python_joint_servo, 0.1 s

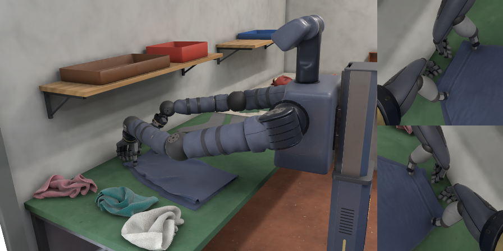R joints 77 8 -77 41 72 -51 1, 743 -34 18, 0 0 -100, 85 52 0, 58, tips 15 10 124, 21 83 125, 4 84 125, -13 83 122, -28 85 109. L joints 72 9 -61 40 63 -56 -9, 751 72 17, 0 1 -100, -84 54 0, 56, tips 14 -12 124, 21 -83 125, 4 -83 125, -12 -81 122, -28 -82 109. Torso joints 605. Base. Camera -194 1172 647, 48 -82 -32, -87 -49 -5
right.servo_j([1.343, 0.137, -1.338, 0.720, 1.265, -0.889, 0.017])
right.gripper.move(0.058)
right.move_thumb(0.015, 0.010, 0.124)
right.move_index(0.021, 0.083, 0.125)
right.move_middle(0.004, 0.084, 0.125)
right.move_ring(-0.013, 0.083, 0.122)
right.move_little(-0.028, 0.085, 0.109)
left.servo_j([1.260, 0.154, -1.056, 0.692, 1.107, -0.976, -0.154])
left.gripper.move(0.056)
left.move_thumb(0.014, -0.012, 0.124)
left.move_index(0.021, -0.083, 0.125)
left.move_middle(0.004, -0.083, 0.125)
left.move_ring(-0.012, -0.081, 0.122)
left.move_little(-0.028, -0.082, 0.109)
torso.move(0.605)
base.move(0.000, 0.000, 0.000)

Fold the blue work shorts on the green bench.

right.servo_j([1.333, 0.146, -1.339, 0.730, 1.262, -0.878, 0.019])
right.gripper.move(0.052)
right.move_thumb(0.016, 0.016, 0.124)
right.move_index(0.021, 0.080, 0.125)
right.move_middle(0.004, 0.082, 0.125)
right.move_ring(-0.013, 0.077, 0.122)
right.move_little(-0.028, 0.080, 0.109)
left.servo_j([1.248, 0.160, -1.056, 0.699, 1.105, -0.967, -0.152])
left.gripper.move(0.047)
left.move_thumb(0.015, -0.021, 0.124)
left.move_index(0.021, -0.079, 0.125)
left.move_middle(0.004, -0.080, 0.125)
left.move_ring(-0.012, -0.077, 0.122)
left.move_little(-0.028, -0.079, 0.109)
